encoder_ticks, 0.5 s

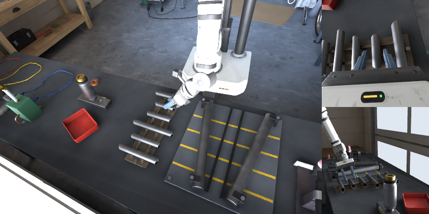R joints -9 17 139 -66 50 -18, 412 -105 50, 7 -70 -71, -98 7 -17, 41. Torso joints 430. Camera 914 143 696, -56 -32 -76, -35 93 -13
1951,2242,3628,1302,2621,1847,41,430

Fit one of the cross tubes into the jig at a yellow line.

1986,2275,3633,1244,2592,1886,41,430
